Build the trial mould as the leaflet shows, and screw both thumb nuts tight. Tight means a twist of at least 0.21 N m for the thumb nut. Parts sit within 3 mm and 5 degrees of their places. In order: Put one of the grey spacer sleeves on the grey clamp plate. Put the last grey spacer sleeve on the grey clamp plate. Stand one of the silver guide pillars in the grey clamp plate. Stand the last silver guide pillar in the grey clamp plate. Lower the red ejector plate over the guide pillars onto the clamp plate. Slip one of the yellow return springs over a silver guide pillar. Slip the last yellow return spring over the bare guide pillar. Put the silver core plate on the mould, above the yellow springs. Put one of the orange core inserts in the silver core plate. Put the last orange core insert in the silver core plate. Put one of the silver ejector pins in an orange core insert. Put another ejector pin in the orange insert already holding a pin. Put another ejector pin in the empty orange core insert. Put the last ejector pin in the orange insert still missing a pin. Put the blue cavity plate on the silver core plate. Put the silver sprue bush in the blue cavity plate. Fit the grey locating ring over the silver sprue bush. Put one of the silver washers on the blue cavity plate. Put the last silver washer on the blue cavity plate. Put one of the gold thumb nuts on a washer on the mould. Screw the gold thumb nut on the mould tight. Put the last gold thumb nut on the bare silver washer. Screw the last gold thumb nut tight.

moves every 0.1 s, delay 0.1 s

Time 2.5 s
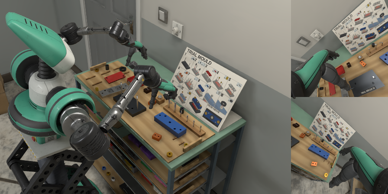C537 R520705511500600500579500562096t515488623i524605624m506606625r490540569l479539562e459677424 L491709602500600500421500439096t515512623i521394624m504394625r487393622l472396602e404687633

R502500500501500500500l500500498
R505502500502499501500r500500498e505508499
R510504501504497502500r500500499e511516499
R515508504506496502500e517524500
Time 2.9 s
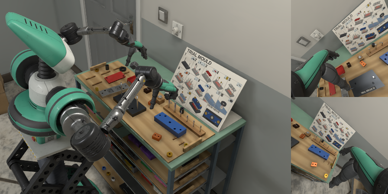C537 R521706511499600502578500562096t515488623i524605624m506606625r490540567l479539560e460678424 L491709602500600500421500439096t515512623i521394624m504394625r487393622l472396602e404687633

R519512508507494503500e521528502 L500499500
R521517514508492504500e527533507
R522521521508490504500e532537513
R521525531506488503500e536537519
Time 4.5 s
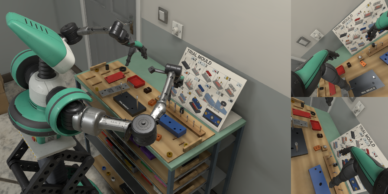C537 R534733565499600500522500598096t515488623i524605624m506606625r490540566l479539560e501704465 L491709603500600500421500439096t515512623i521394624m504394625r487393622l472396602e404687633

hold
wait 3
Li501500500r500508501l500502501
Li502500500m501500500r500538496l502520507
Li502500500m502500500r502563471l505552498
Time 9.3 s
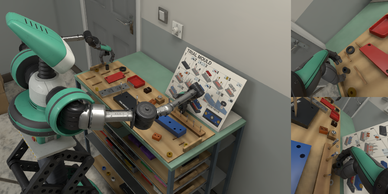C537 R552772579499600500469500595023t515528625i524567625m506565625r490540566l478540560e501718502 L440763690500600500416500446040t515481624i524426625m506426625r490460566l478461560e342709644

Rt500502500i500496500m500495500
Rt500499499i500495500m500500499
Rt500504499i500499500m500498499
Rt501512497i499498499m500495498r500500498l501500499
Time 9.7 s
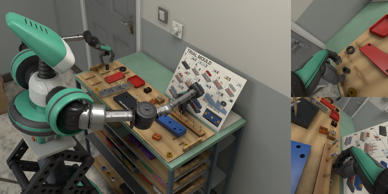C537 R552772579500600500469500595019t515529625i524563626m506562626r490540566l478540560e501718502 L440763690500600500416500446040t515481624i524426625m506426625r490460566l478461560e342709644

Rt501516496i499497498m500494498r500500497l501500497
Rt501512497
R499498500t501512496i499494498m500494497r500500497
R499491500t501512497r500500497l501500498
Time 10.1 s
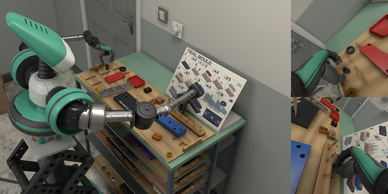C537 R552772579500600500469500595016t515532624i524564625m506562625r490540563l479540557e501718502 L440763690500600500416500446040t515481624i524426625m506426625r490460566l478461560e342709644

R499480500l501500498
R496465500500502500500r500500497l500500498e505485487
R491453500500503500500t501513496l500500498e506481480
R484448500500506500500t501515495i499493498m499492497r500501497l500500498e506481473
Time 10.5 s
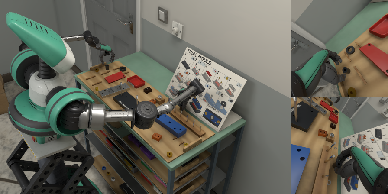C537 R551765579500600500470500595016t515532624i524563625m507562625r490540561l479540555e502715499 L440763690500600500416500446040t515481624i524426625m506426625r490460566l478461560e342709644

R476451500500508500500t501516495i499492498l500501498
R463465500500514500500t501517495m499491497r500501498l500501498
R451480500500518500500
R443490499500520501500r499501499l500501499
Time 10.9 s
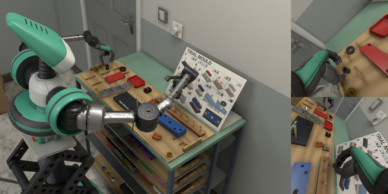C537 R544747579500600500479500598015t515532624i524563625m506561625r490541558l479540553e504709486 L440763690500600500416500446040t515481624i524426625m506426625r490460566l478461560e342709644

R441491500500521501500
R441491501500521501500
R441491501500521501500i498491497r500501499
R443491501500521501500e499489494
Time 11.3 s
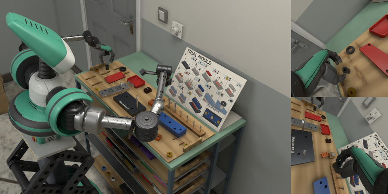C537 R519742579501600500511500599015t515533624i524564625m506561625r490542557l478541551e503707473 L440763690500600500416500446040t515481624i524426625m506426625r490460566l478461560e342709644

R445493500500521501500
R454496500500518501500
R464500500500513501500
R478501501500508500500
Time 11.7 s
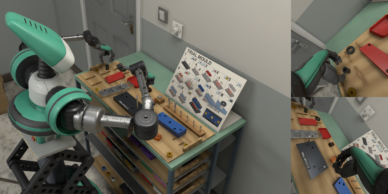C537 R497740579500600500539500592015t515533624i524563625m506561625r490542556l478542551e503704473 L440763690500600500416500446040t515481624i524426625m506426625r490460566l478461560e342709644

R489502500500504500500
R495501500
hold
hold
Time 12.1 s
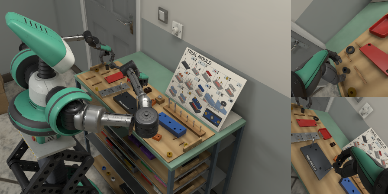C537 R491740579500600500546499589015t515533624i524563625m506561625r490542556l478542551e503704475 L440763690500600500416500446040t515481624i524426625m506426625r490460566l478461560e342709644

hold
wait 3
R500501499
R499503498
R498504497501500499500
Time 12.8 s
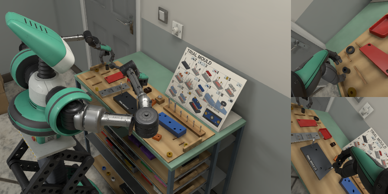C537 R491740579500600500545500589015t515533624i524563625m506561625r490542556l478542551e503704475 L440763690500600500416500446040t515481624i524426625m506426625r490460566l478461560e342709644

R498504497
R500505498
R502505499
R502504500
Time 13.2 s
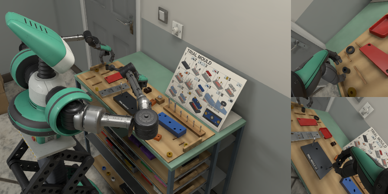C537 R491743578501600501545498589015t515533624i524563625m506561625r490542556l478542551e503705474 L440763690500600500416500446040t515481624i524426625m506426625r490460566l478461560e342709644

R501504500
R500504500
R499504500
hold
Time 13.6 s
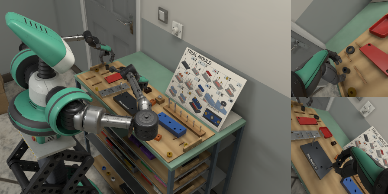C537 R491745579501600501545499589015t515533624i524563625m506561625r490542556l478542551e503706473 L440763690500600500416500446040t515481624i524426625m506426625r490460566l478461560e342709644

hold
hold
R500510500
R500521499
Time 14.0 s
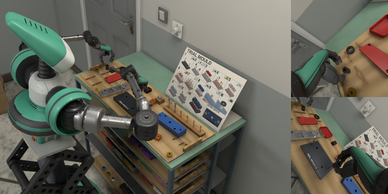C537 R491745579501600501545498589015t515533624i524563625m506561625r490542556l478542551e503706474 L440763690500600500416500446040t515481624i524426625m506426625r490460566l478461560e342709644

R500531499e499509498
R500533500
R500534500
R499531500
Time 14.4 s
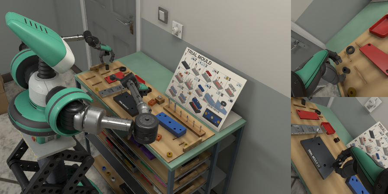C537 R491758579501600501545499589015t515533624i524563625m506561625r490542556l478542551e503709473 L440763690500600500416500446040t515481624i524426625m506426625r490460566l478461560e342709644

R499523499t500516494i498490497m501493497
R499514499
R500506499
hold
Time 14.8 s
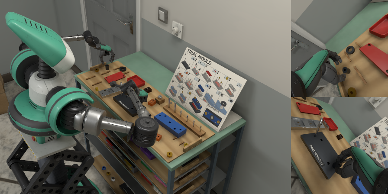C537 R491766578501600501545498589015t514533624i524563625m506561625r490542556l478542551e502714473 L440763690500600500416500446040t515481624i524426625m506426625r490460566l478461560e342709644

hold
R499501500t501512497i499493498m500494498 L499508499t500497500i500503500m500503500
Rt500504499i500498499m500498499 L499516498t500495500i500505500m500505500
Rt500499500i500501500m500501500 L499520498
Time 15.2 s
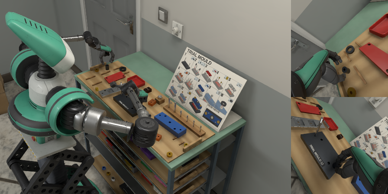C537 R491767579501600501545498589015t514532624i524563625m507561625r490542556l478542551e502714473 L440765690500600500416500446037t515480624i524427625m506428625r490460566l478461560e342709644

R500499500t500499500i500502500 L500517499t500496500i500505500m500505500
R500495500t500498500i499502500m500502500 L500511499t500497500i500505500m500505500
R500490500t500498500i500502500m500503500 Lt500497500i500505500m500505500
R499481499t500494500i500505500m500507500r500499501l500499501 Lt500496500i500505500m500505500
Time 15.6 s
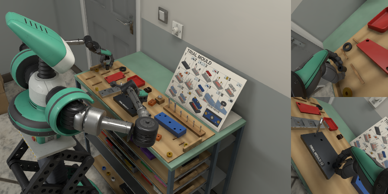C537 R491765579501600501545498589020t514530624i524566625m506564626r490542556l478542551e502714473 L440771689500600500416500446026t515475624i524434625m506434625r490460566l478461560e342711644

R499473499t501495500r500497503l500499504 Lt500496500i500505500m501505500
R500464500i500502500m500504500r500498506l500499503e502484501 Lt500496500i500505500m501505500
R500461500l501498504e502482502 Lt500499500i500505500m500505500
R500464500r500500503l501498503e502484501 Lt500497499i500502499m500502499
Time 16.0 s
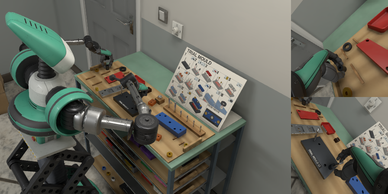C537 R490756578501600501545498589030t514525624i524570625m507570626r490540559l478540554e503710473 L440771689500600500416500446019t515472624i524438626m507439626r490460566l478461560e342711644

R500472500500500500500r500500502l501499503 Lt501490497i499504498m499504497r500500498l501500498e499497500
R500485500r500500502 Lt501482495i499506498m499505497r500500497
Rr500500502l500500502 Lt501482495i499507498m499507497l501500497
R500500500r500500502 Li498508497m500507497r500500497l501500497
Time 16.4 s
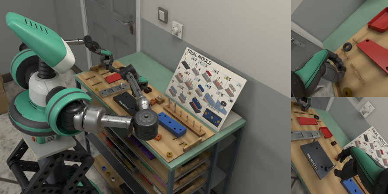C537 R491745578501600502546498589030t515525624i524569625m507570626r490540563l479539558e503705473 L440771689500600500416500446016t516471624i524439625m506440625r490460564l479461558e342710644

Rr500500502 Li498510497m500508497r500500497
R501500500t500502500i500498500m500498500l500500501 L500498499t501489497i499507498m500506498r500500497l500500498
R510501499500499500500t501504499i500499500m500497499 L501491498r500500497l500500498
R521503498500497500500t500501500i500499500m500498500 L502483494m500505498l500500498
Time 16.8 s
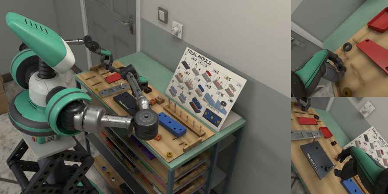C537 R491745579501600501545498589028t515525624i524568625m506569626r490540566l478539559e503705473 L440771689500600500416500446016t515470624i524439626m506440625r490460561l479461555e342710644

R535505497500495500500t500504499i500498500m500498499 L507477481r500499497l500499498
R545506496500493500500t501509498i499496499m500496499r500501498l501501498 L513475466t501488497m500506498l500499498
R551507496500493500500t500501500i500499500m500499500r500501500l501500500 L517476455t501486496i498508497m500507497
R552507496501493500500t500496501m500501500r500500501 L518478451t501485496i498509497m500508497r500499499l500499499
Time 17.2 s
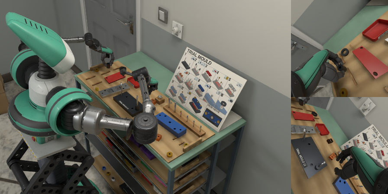C537 R506747577501600501538499592019t516532623i523565625m506565624r490540565l479539559e502706469 L443762680500600500416500446016t515470624i524439626m506440625r490460558l478460552e341709643

R552507496501492500500m500502501l500500501 L518480450t501484495l500499499
R552507496500492500500 L519480450r500499499
R551507497500493500500t500499500i500501500 L519479450r499499499l500499499e516496505
R548507497500493500500e502502511 L518480450e520495505
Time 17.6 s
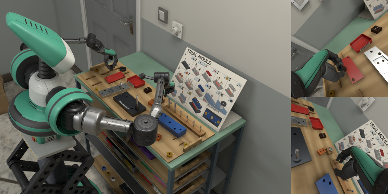C537 R527750576500600501528499596026t515526624i524567625m507567625r490540566l479539559e502708469 L451754659501600500416501446016t515470624i524439625m507440625r490459557l478459551e344708644

R537505497501494499500 L518480450
R525502498501496499500 L518480450r500499499
R512503499 L518480450
L518480450
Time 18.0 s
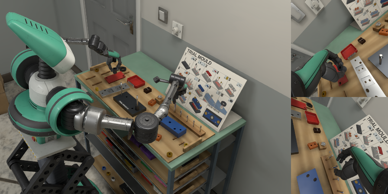C537 R541752575500600501521499598026t515526624i524567625m507567625r490540566l479539560e503709473 L458746639501600500416500446015t515470624i524439625m507440625r490458556l478458551e353707646

L519483449e542494501
L519486450e542493499
L515493458e537495497
L511498468
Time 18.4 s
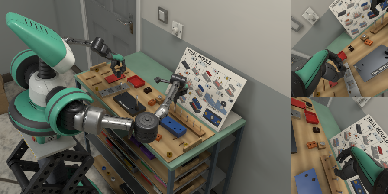C537 R542752575500600501521499598026t515526624i524567625m507567625r490540566l479539560e503709474 L466739618500600499416500446015t515470624i524439625m507440625r490457556l478458551e369705647

L506501481
L504500490
hold
hold
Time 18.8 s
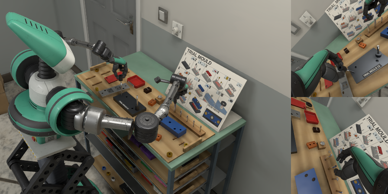C537 R542752575500600501521499598026t515526624i524567625m507567625r490540566l479539560e503709474 L468740611500600499416500446015t515470624i524439625m507440625r490457556l478458551e377705646

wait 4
L500499499501500500500
hold
hold
L499500500
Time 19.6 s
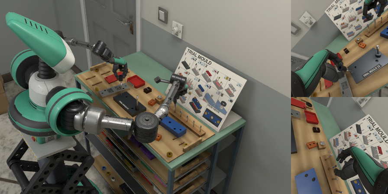C537 R542752575500600501521499598026t515526624i524567625m507567625r490540566l479539560e503709474 L468740611500600500416500446015t515470624i524439625m507440625r490457556l478458551e378705646

hold
L499502499
L500503497501500499500
L500504496501500498500t502484495
L500504497
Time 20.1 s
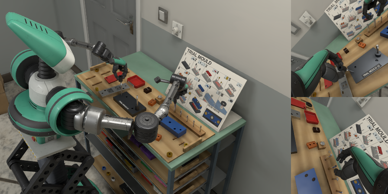C537 R542752575500600501521499598026t515526624i524567625m507567625r490540566l479539560e503709474 L468741611501600501416501446015t515470624i524439625m507440625r490457556l478458551e378705646

L500505500500500499500
L500505501
L500505501
L500504500
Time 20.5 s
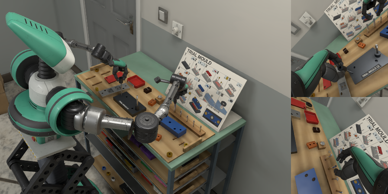C537 R542752575500600501521499598026t515526624i524567625m507567625r490540566l479539560e503709474 L469742610502600501416503446015t516470624i524439625m507441625r490457556l478458551e377706646

L500503500
L499503500
L499502500
hold
